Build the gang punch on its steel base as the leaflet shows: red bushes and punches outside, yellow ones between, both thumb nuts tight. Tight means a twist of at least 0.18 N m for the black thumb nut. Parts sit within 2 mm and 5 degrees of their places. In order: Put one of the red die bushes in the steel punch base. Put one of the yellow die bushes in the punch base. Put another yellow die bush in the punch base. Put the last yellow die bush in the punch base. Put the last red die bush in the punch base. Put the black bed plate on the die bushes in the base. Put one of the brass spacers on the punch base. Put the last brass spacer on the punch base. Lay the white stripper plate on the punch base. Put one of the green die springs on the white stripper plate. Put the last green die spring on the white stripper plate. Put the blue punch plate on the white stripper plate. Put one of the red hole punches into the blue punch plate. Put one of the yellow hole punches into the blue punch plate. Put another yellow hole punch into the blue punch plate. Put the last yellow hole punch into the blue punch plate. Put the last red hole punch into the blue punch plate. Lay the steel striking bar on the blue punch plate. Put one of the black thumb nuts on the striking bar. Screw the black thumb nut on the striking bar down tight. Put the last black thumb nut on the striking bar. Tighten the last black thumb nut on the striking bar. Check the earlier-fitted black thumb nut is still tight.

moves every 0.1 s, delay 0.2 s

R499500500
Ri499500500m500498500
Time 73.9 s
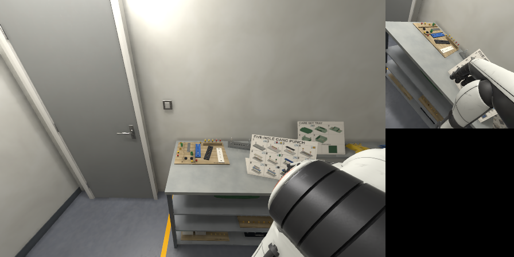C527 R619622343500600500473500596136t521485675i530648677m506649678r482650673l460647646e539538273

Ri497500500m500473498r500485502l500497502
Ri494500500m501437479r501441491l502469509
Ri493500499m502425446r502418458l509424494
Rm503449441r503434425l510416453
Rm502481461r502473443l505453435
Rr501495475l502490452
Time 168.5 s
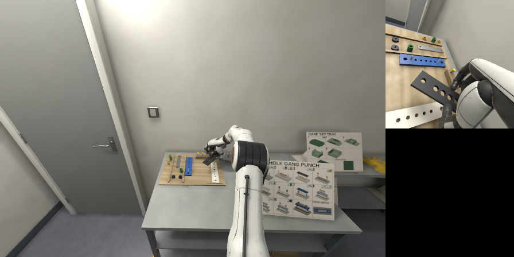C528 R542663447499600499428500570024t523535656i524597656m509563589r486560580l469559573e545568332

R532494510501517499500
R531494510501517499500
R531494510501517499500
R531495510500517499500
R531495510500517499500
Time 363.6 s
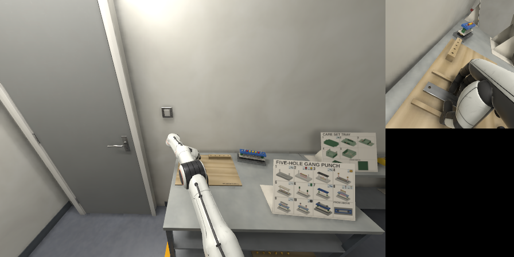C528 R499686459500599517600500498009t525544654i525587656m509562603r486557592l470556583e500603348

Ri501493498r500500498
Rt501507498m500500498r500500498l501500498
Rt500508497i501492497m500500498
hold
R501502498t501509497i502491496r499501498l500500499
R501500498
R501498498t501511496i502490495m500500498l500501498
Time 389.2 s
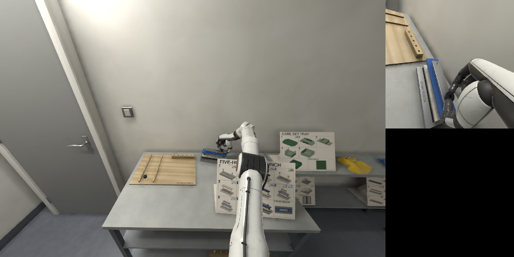C528 R561662463491600498442497581007t524546654i525586656m509564589r486561580l469559572e556589344

R500501497501520500500
R500501498500523500500
R500501498500525500500
R500501498501526499500
R500501497501525499500
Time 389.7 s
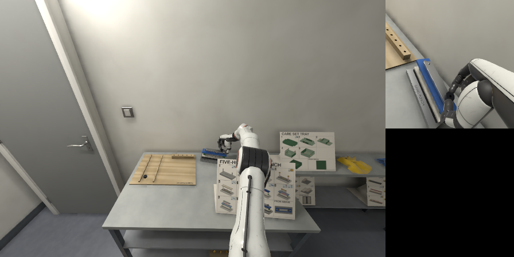C528 R561662463491600500466497594007t524546654i525586656m509564589r486561580l469559572e552577338

R500501497500524499500
R500501498500522499500
R500501498501520499500
R500501498500519499500
R500502498500518499500
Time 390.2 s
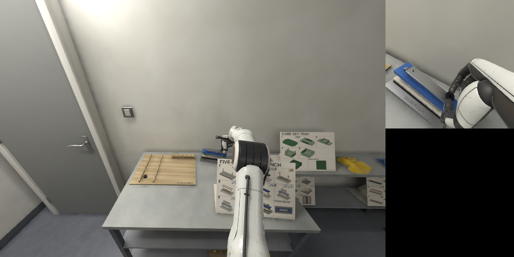C528 R561662463492600504513497599007t524546654i525586656m509564589r486561580l469559572e545566331

R500501498500515499500
R500501498500508499500
R500501499500503499500
hold
hold
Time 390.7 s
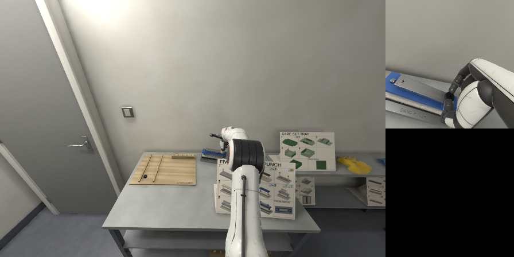C528 R561662463493600507540496591007t524546654i525586656m509564589r486561580l469559572e540564330

Rt502512495i502487494
Rt500503499i500497499
Rt500499500i500501500
Rt500499500
Rt500498500i500502500
Rt500497500i500502500
Rt500496501i500504500
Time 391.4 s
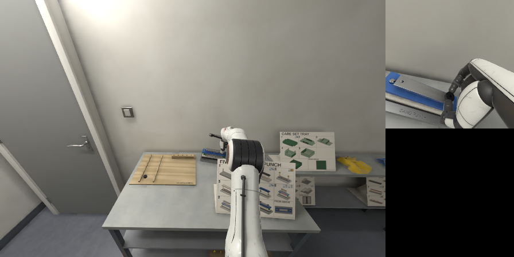C528 R561662463494600507541496591010t524545654i525587656m509564589r486561580l469559572e540564330

Rt500498500i499503500
Ri499503500m500499505r500499502l501498503
Rm500499508r500495505l500498505
Rm500500508r500498508l501496506
R500499499t500500501m499500508r500499506l501498507
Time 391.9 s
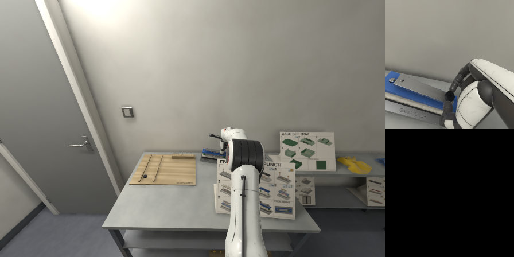C528 R561662463494600507541496591015t524541654i524592656m509563591r486560581l469559573e540564330

Rm499499507r500499504
Rm500500503r500500503l500501504
Rm500500503r500500503l501500503
R500498499500498499500r500500503
R499498499498493497500r500500503l500500501
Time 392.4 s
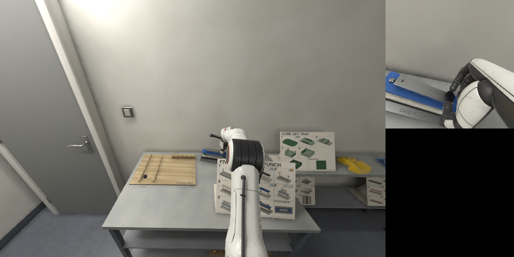C528 R561663463494600507541496591015t524541655i524593657m509562603r486556590l470555582e540564330

R499497500496489496500m500500501
R499498500495489496500
R500498500497491497500
R501500503499495498500
R500500506
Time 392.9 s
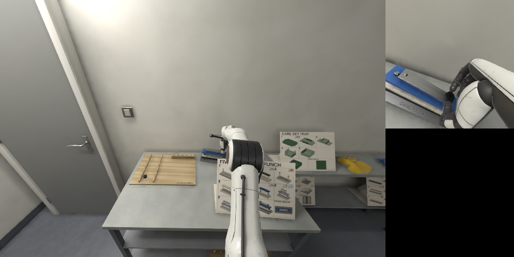C528 R561662463499600501528499596015t524541655i524593657m509562605r486557594l469555584e540566331

R494499508
R489499509
R487499510t501502499
R487499504500500500500t501503499
R489498483t501504499
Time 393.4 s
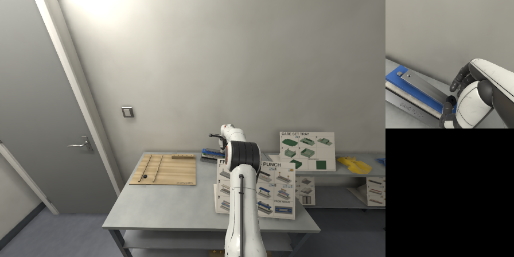C528 R559662466501600500523500597018t523538655i524593657m509562605r486557594l469555584e540569335

R493497468t500501500
R502496478
R511499495i500499500
R516501503
R520500500
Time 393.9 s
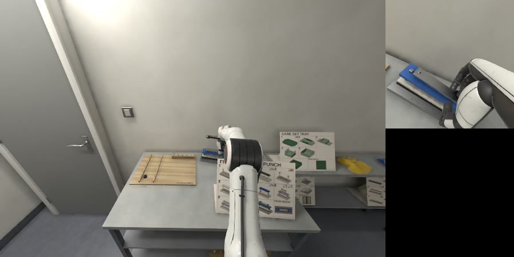C527 R556661460501600501523499597015t525541655i524593656m509562605r486557594l469555584e538563329

R521500493
R518501488
R513500487
R512500494i500496499
R511500517
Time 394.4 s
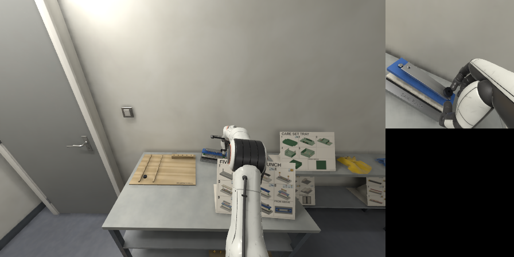C528 R563662459501600500523500597016t524541655i524595657m509562605r486557594l469555584e541563329

R508501530i500499500
R498502519
R488498502
R484497495
R483498497t501500500
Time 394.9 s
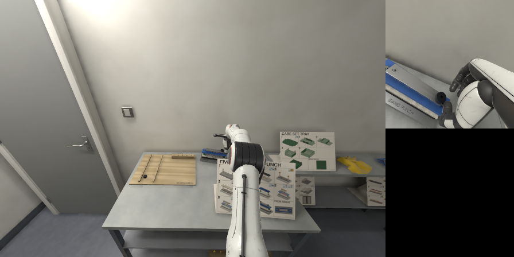C528 R567663465500600499523501597015t524541655i524593657m509562605r486557594l469555584e543570334

R483499503
R485499508t503501500
R486499511t503502499
R487499504t503504499
R489498482
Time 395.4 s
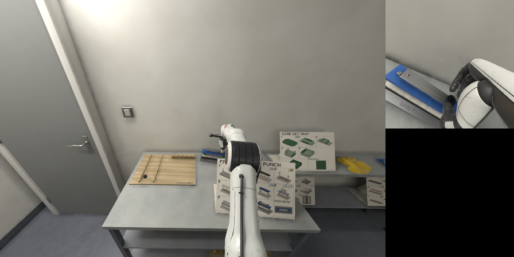C528 R560662466501600500523500597018t523538655i524593657m509562605r486557594l469555584e540569335

R493496467t500501500
R502496479t499500500
R511499496t499499500
R516501503
R519499500i499502500
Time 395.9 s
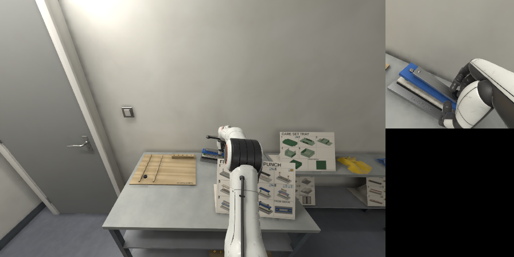C527 R556661460501600501523499597015t525541655i524593657m509562605r486557594l469555584e538563329

R521500493
R518501489
R513500488
R512500494i500496499
R512500516
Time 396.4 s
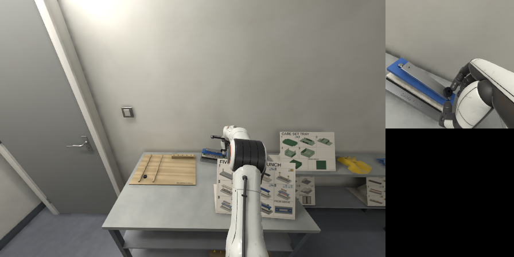C528 R563662459501600500523500597017t525541655i524596657m509562605r486557594l469555584e541563329

R509501530i500499500
R497501519
R487499502
R484497495
R483498498
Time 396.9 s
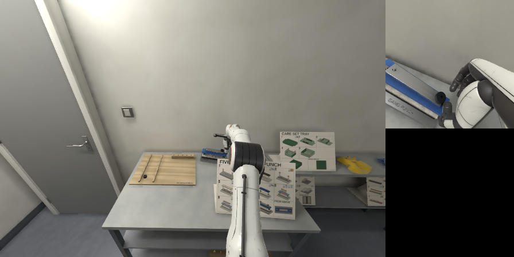C528 R567663465500600499523501597015t525541655i524593656m509562605r486557594l469555584e543570334

R484498504
R486499508t502502500
R486499510
R487499504t502505499
R489498483
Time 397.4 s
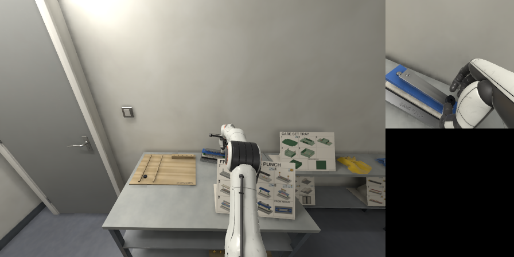C528 R560662466501600500523500597018t523538655i524593656m509562605r486557594l469555584e540569335

R493497468t500501500
R502496478t499499500
R511499495
R515501503
R519500500
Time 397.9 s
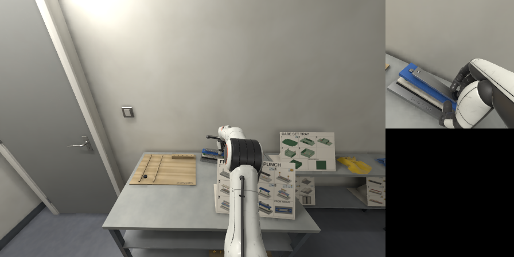C527 R556661460501600501523499597014t525542655i524593656m509562605r486557594l469555584e538563329

R521500494i499502501
R519501488i499498500
R514500487i500496499
R510500489i500495499
R505499494
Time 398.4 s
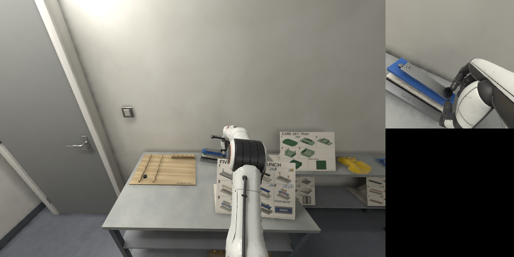C528 R563662459501600500523500597017t524541654i524596657m509562605r486557594l469555584e541563329

Ri500499500
hold
hold
R505500518
R508501534
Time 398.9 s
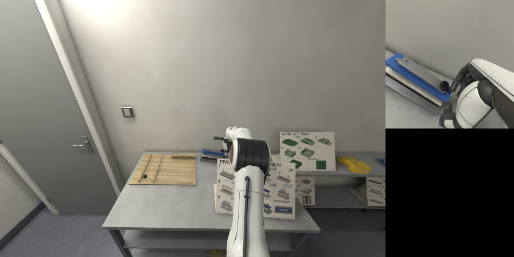C528 R566662456501600500523500597015t524541654i524592657m509562605r486557594l469555584e542562327

R500502524
R489499504
R485496495
R483498497
R483499502t502500500
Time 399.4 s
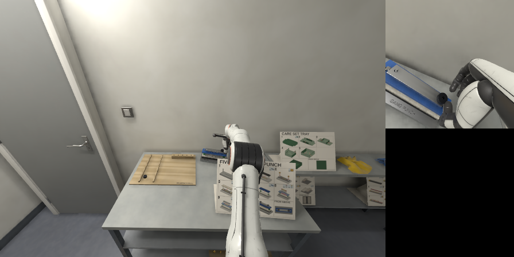C528 R566663465501600499523501597015t523541654i524592657m509562605r486557594l469555584e543570334

R485499507
R486499510t503502500
R486499508
R488498488t502504499
R491498468t500502500
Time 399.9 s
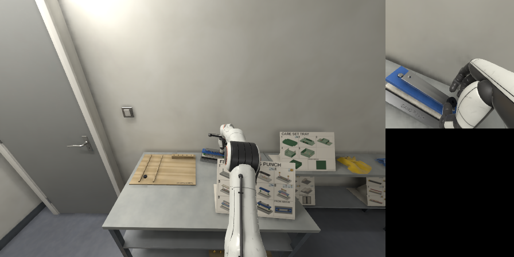C528 R558662467501600500523500597018t524538655i524592657m509562605r486557594l469555584e540570335

R500496474t499500500
R510499492
R515501502
R519500501i499501500
R521499496i499503501
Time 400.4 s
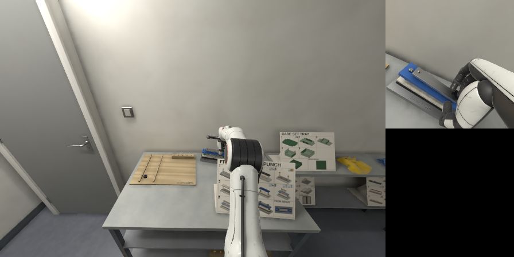C528 R556662460501600501523499597014t525541655i525591656m509562605r486557594l469555584e538563329

R522500489i499500500
R515501487i500497500
R512501491i500496499
R511500512i500496499
R510500530i500499499
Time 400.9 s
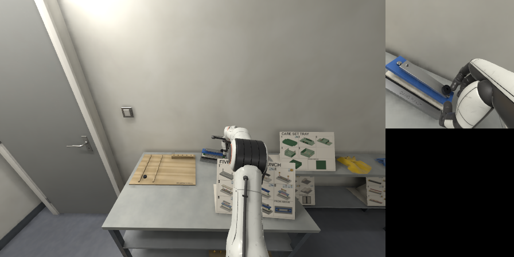C528 R564662458501600500523500597016t524541655i524595657m509562605r486557594l469555584e541563328

R500501523
R489499504
R485497496
R483498497
R483499502t502500500
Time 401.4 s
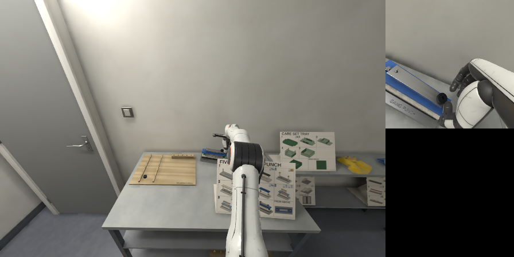C528 R566663465500600499523501597015t523541655i524593656m509562605r486557594l469555584e543569334

R484499507
R486499510t503502499
R487499508t503504499
R489498487
R491497467t500501500
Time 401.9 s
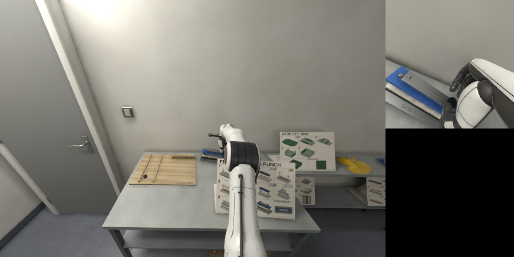C528 R558662467501600500523500597018t524538655i524593656m509562605r486557594l469555584e540570335

R500496475t499500500
R510499493t499499500
R515501502
R518500501i499501501
R521499496i499502502
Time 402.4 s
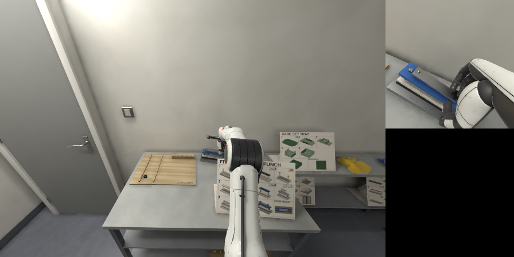C528 R556662460501600501523499597014t525541654i525591655m509562605r486557594l469555584e539563330

R522500489
R516501487i500497500
R512502491i500496500
R511501512
R510500530i500499499
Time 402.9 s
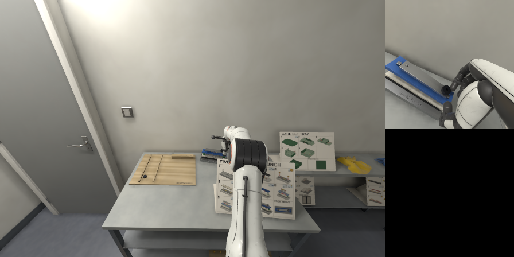C528 R564662458501600500523500597016t525541654i524595657m509562605r486557594l469555584e541563328

R500501522
R489499504
R484497496
R483498497
R484499502t502501500
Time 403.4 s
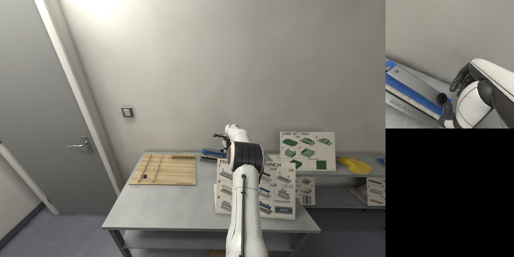C528 R566663465500600499523501597015t524540654i524592656m509562605r486557594l469555584e543570334

R485499507
R486499510t503503500
R487499508
R489498487t502504500
R491497468t500501500
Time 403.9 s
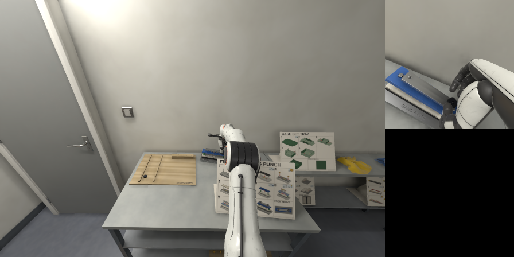C528 R558663467501600500523500597018t524538655i524592656m509562605r486557594l469555584e539570335

R500496474
R510499493t499499500
R515501502
R518500501
R521500495i499502502
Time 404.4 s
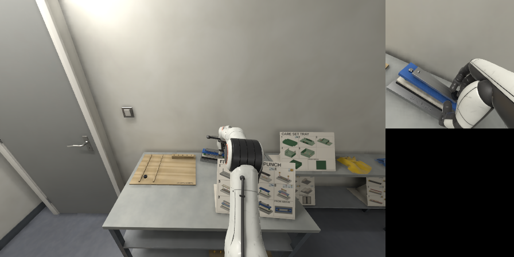C527 R556662460501600501523499597014t525541655i525591655m509562605r486557594l469555584e539563330

R519501489
R514501487i500497500
R511501488i500496499
R506499492i500496498
R502498497
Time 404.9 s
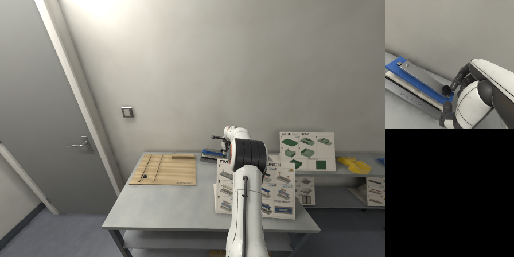C528 R564662458501600500523500597016t525541655i524595658m509562605r486557594l469555584e541563328

Ri500499500
hold
hold
hold
R505500518
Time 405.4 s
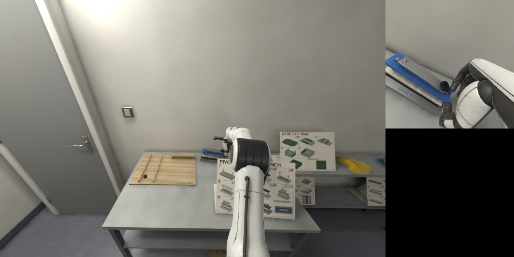C528 R566662456501600500523500597015t525541655i524592657m509562605r486557594l469555584e542562327

R508500533
R500501523
R489499505501501500500
R484497496
R483498496
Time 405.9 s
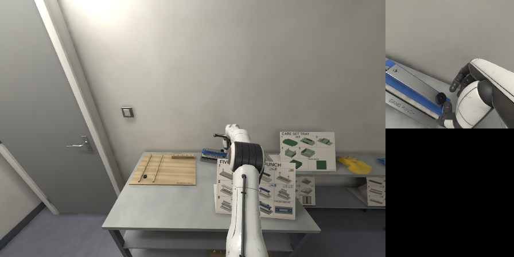C528 R567663465500600499524501597015t524541655i524592657m509562605r486557594l469555584e543570334

R482498502
R484499507t503501499i500500499
R486499510t503502499
R486499507t504504499
R488498487t503505499
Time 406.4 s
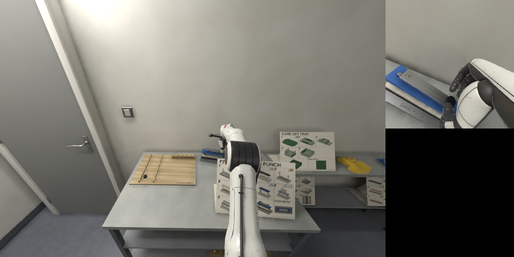C528 R559663467500600500524500597018t523537655i524592656m509562605r486557594l469555584e540569335

R491498468t500502500
R500496475t499500500
R510498493t498499500
R515500502
R518500501i499501501
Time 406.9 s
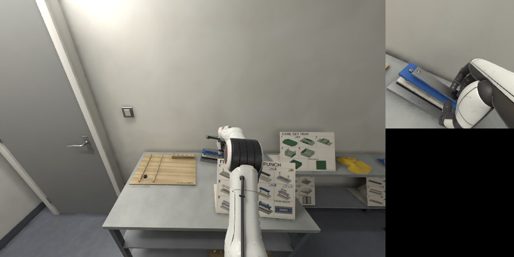C527 R556662460501600501524499597014t525542654i525592656m509562605r486557594l469555584e538563329

R521499495
R524499490i498504502
R523501486i498499501
R515502490i499496500
R511500512i500497499
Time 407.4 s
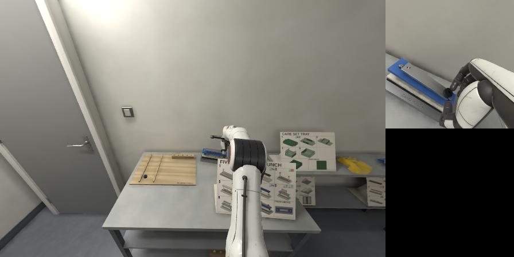C528 R564662458501600500524500597017t524541654i524596657m509562605r486557594l469555584e540563329

R509500530
R500502522i500499499
R490500504
R485497496
R483498497
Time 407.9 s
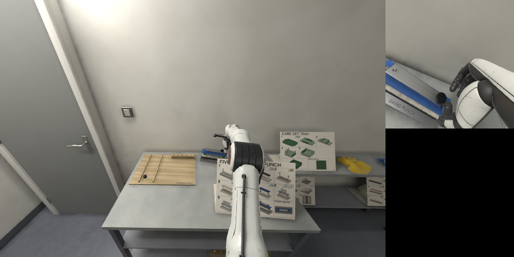C528 R567663465500600499524501597015t524541654i524593657m509562605r486557594l469555584e543570334

R483498502t503500501
R485498507t503501500
R486499510t503503500
R487499507
R489498487t501504499
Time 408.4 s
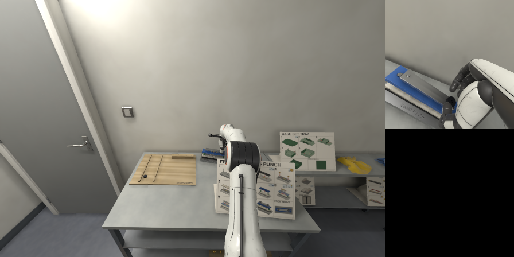C528 R559662467500600500524500597018t524538655i524593657m509562605r486557594l469555584e540569334

R491498468t499501500
R500496474t499499500
R510499492
R515501502
R519500501
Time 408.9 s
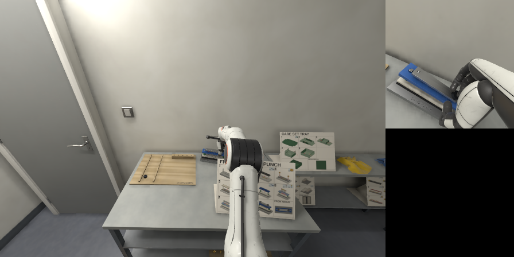C527 R556662460501600501524499597015t525541655i524593656m509562605r486557594l469555584e538563329

R521500496i499504502
R524500490
R525500487i497505503
R524501490
R523502509i497503502
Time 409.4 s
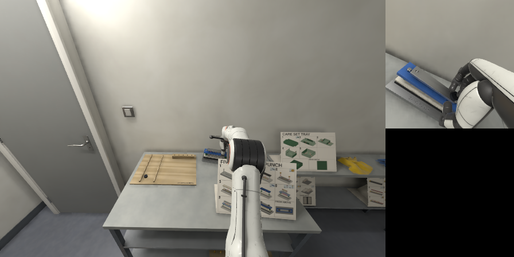C528 R561661459501600500523499597015t525541655i526592655m509562605r486557594l469555584e541563329

R521503527i497502502
R509503522
R491501506i500498499
R485500499t500508499
R483500498t502508499
